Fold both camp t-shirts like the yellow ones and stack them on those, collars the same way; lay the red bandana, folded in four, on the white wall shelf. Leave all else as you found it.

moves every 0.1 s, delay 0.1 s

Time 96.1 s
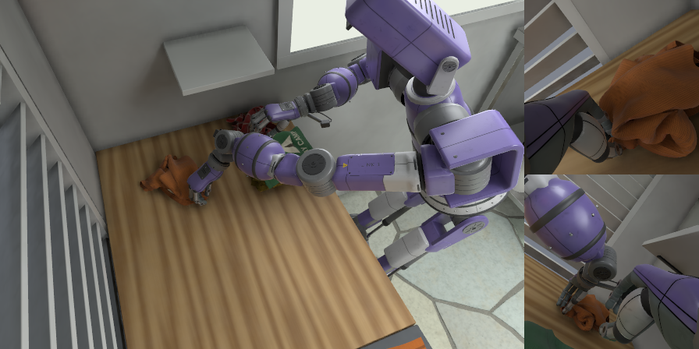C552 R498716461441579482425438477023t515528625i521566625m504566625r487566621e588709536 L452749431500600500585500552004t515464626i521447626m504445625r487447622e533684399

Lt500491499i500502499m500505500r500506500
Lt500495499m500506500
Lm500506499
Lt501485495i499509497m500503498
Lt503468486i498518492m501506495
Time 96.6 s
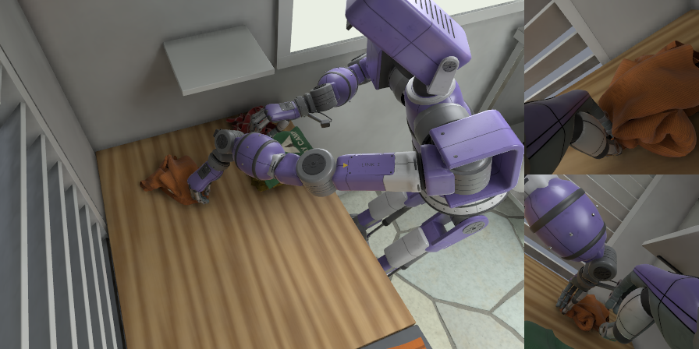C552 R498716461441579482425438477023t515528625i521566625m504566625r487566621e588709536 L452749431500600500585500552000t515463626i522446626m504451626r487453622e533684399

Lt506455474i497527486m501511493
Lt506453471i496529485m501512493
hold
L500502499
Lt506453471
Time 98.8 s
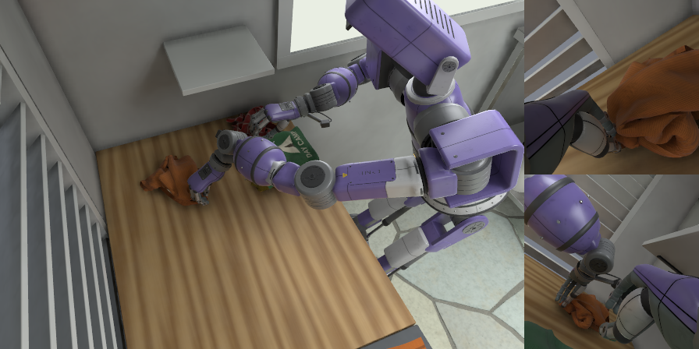C552 R498716461441579482425438477023t515528625i521566625m504566625r487566621e588709536 L454745426497600498587504549000t516460625i522446627m504452624r487453622e531684387

L509492486499503501500
L509493486499504501500e500497471
L509494485500504501500e501496472
L509495485500504501500
L508497488
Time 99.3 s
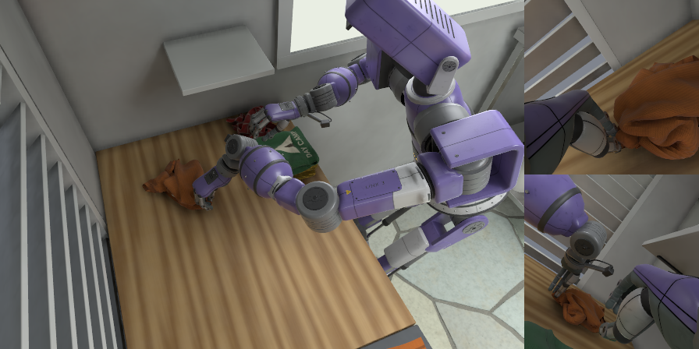C552 R498716461441579482425438477023t515528625i521566625m504566625r487566621e588709536 L458741419494600498590507544000t516460625i522446627m504452624r487453622e531684374

L506499491499502500500
hold
hold
hold
hold
hold
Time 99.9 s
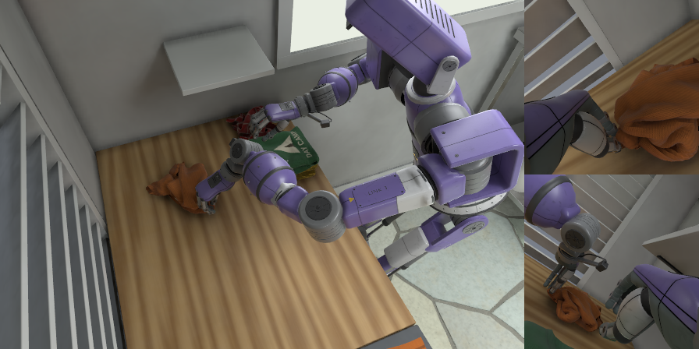C552 R498716461441579482425438477023t515528625i521566625m504566625r487566621e588709536 L460740416493600497591507541000t516460625i522446627m504452624r487453622e532684368

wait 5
L504500493500502500500
L508500486500503501500
L513501478500505502500
L517501473499506502500
L519500472499506502500e514497461
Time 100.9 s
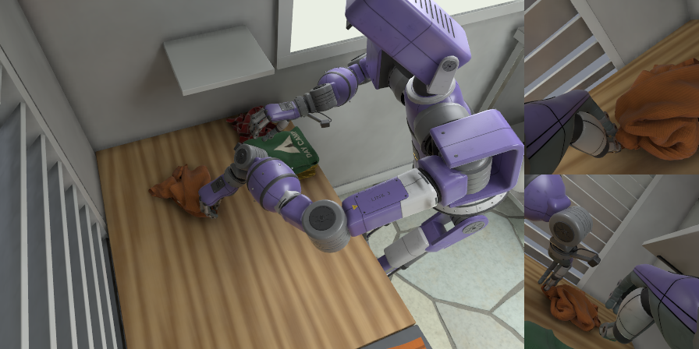C552 R498716461441579482425438477023t515528625i521566625m504566625r487566621e588709536 L463740410492600497592509537000t516460625i522446627m504452624r487453622e535684360

L520500472499507502500
L520500472499507502500
L520500473500507502500
L521500473500507501500
L522500474500506501500e523493469
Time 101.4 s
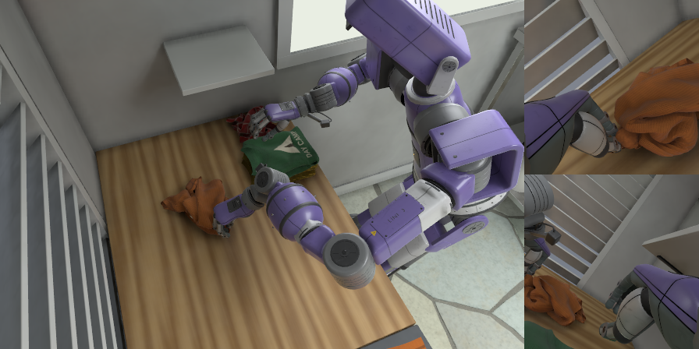C552 R498716461441579482425438477023t515528625i521566625m504566625r487566621e588709536 L474740395486599497596514525000t516460625i522446627m504452624r487453622e545683339

L523500474500506501500
L523499475500507501500
L525500476499507500500
L525499477499506501500
L525499477500506501500
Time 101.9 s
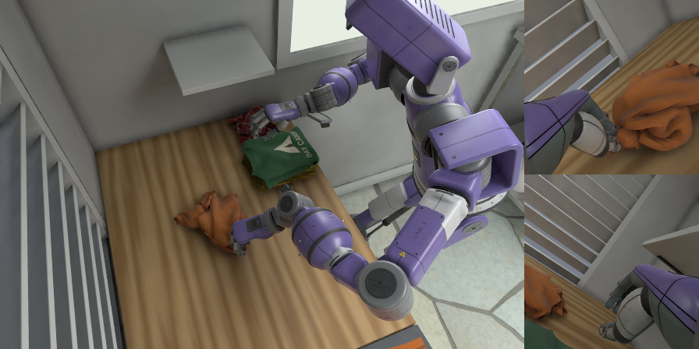C552 R498716461441579482425438477023t515528625i521566625m504566625r487566621e588709536 L487740381484599498598516512000t516460625i522446627m504452624r487453622e559680322

L526499477500507500500
L526499477500507500500
L525498477500507500500e534484481
L525498477500507500500e535483483
L526498477501508500500e538484485
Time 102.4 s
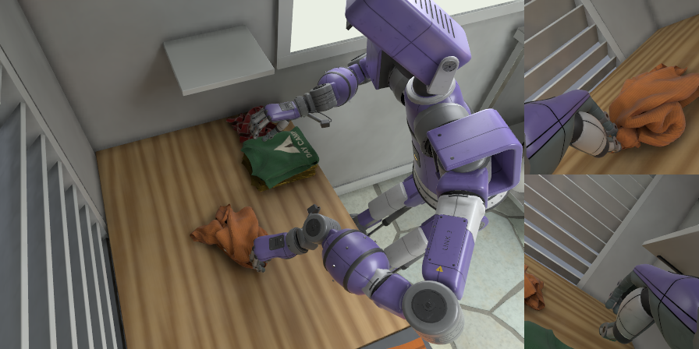C552 R498716461441579482425438477023t515528625i521566625m504566625r487566621e588709536 L500739368482598500598517500000t516459625i522446627m504452624r487453622e577674311

L526499478501508500500e537484488
L526499477500508500500
L526498478500509500500
L526499479500509499500
L521499484500507499500
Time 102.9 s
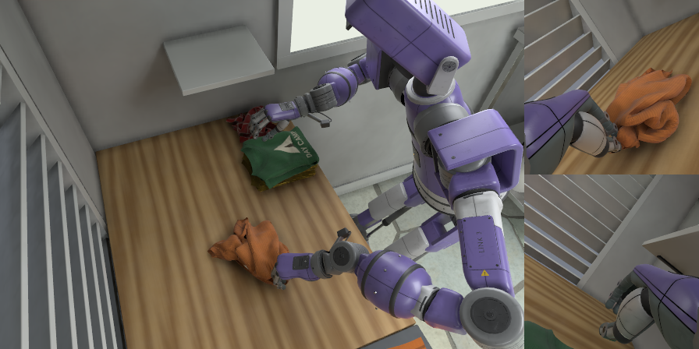C552 R498716461441579482425438477023t515528625i521566625m504566625r487566621e588709536 L515738356482598503597518485000t516459625i522446627m504452624r487453622e598665304

L515499488500505500500
L508500494500503500500
hold
hold
L499500500
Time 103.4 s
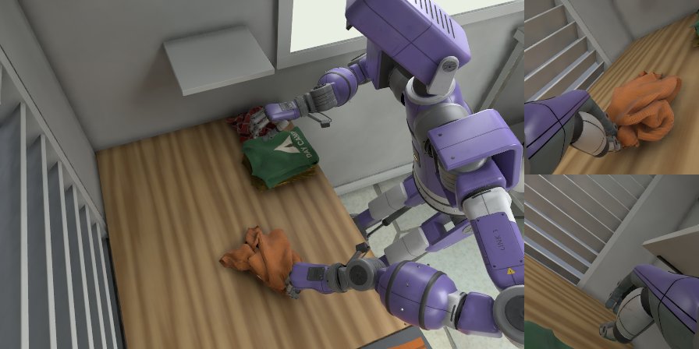C552 R498716461441579482425438477023t515528625i521566625m504566625r487566621e588709536 L522738351483598504596518477000t516459625i522445627m504452624r487453622e608661304

hold
Rt500499500i500501501m500501500r500501500
R497501494501498499500t500493500i500507501m500507500r500507500
R492503487501495497500t500491500i500509500m500509500r500509500
R487505479502492494500
R484506472503490493500
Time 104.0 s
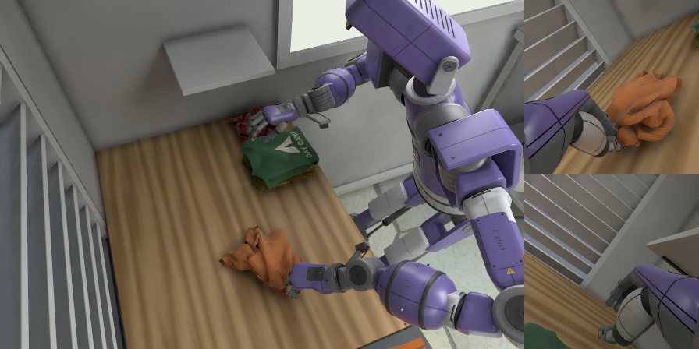C552 R496716459443580481424440474034t515522625i521572626m504572625r487572622e584709535 L521738351483598504596518477000t516459625i522445627m504452624r487453622e607661304

R484507469503488492500
R485507469504487492500
R487507470504487493500
R488507470504487494500
R490507471504487494500
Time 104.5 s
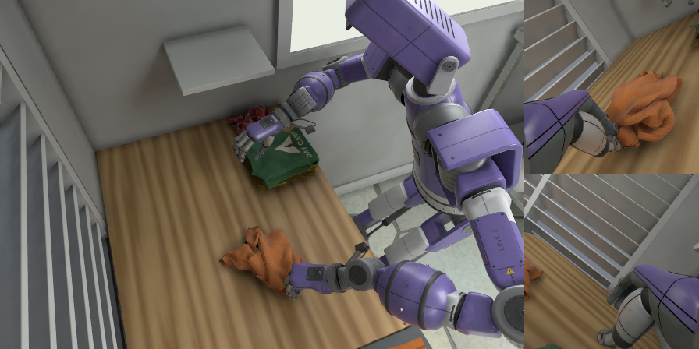C552 R489721442460588476425453454041t515519625i521575625m504575625r487575622e563709528 L521738351483598504596518477000t516459625i522445627m504452624r487453622e607661304

R491507471504487494500
R492507472504487494500
R492507472504487495500
R493508473505487496500
R494508473505487496500
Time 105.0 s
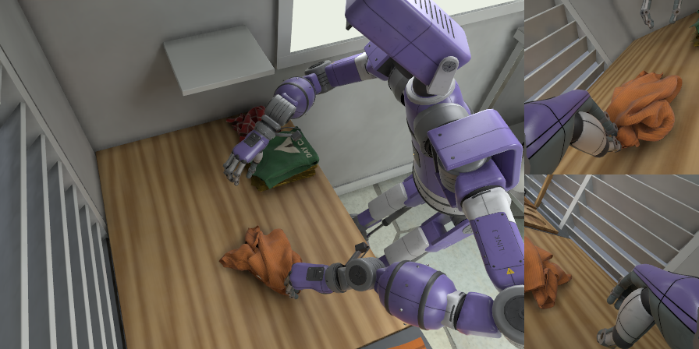C552 R484725427476594476434466433041t515519625i521575625m504575625r487575622e547706518 L521738351483598504596518477000t516459625i522445627m504452624r487453622e607661304

R496506478504489496500
R498504484503492497500
R499502492501495499500
R500501497500498500500
hold
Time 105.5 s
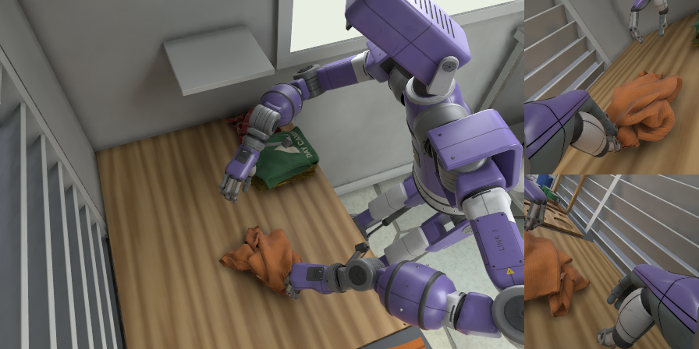C552 R483728416486597478446474420041t515519625i521575625m504575625r487575622e538703510 L521738351483598504596518477000t516459625i522445627m504452624r487453622e607661304

hold
R502502498501503499500
R503504494503506498500
R505506490504509497500
R506508488504511497500
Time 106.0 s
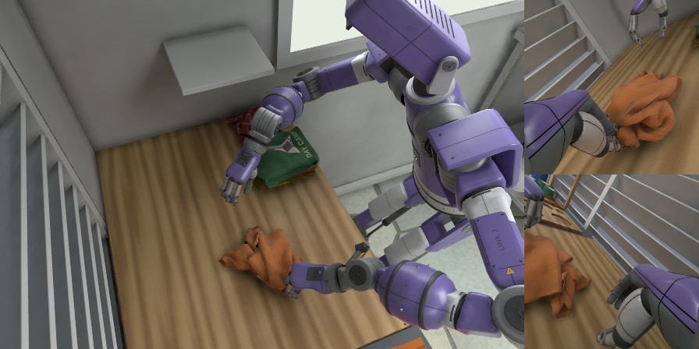C552 R483729415487597482441478422041t515519625i521575625m504575625r487575622e538704508 L521738351483598504596518477000t516459625i522445627m504452624r487453622e607661304

R506510487504513496500
R507511486505513496500
R506511487505513496500
R506511487504513496500e498506477
R507513486503513496500e499506476
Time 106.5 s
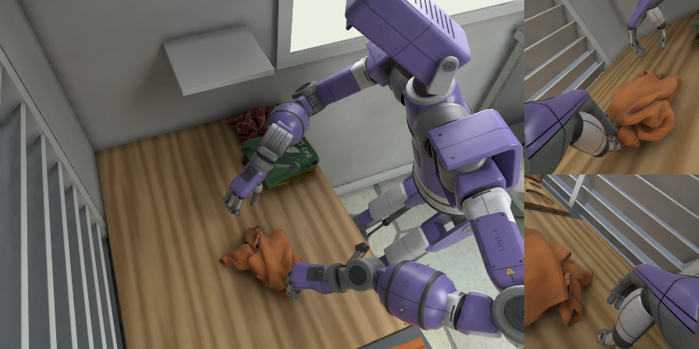C552 R488736407492599494421490439041t515519625i521575625m504575625r487575622e537709493 L521738351483598504596518477000t516459625i522445627m504452624r487453622e607661304

R506513486503513496500
R507514487503513495500
R507515487503513495500
R505518489502511497500
R504521491501508499500
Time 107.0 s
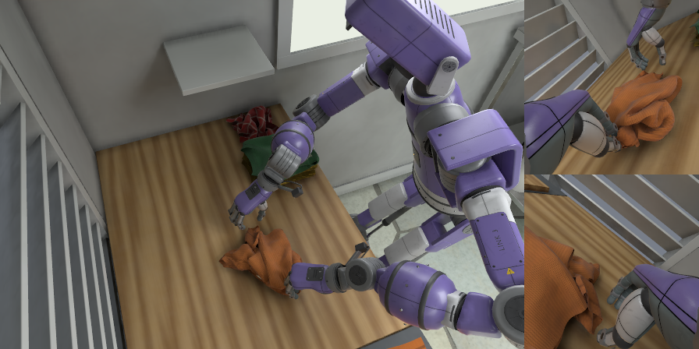C552 R491743401499600499409499458041t515519625i521575625m504575625r487575622e538712482 L521738351483598504596518477000t516459625i522445627m504452624r487453622e607661304

R503519495500505500500
R501513498500502500500
R500508500
hold
hold
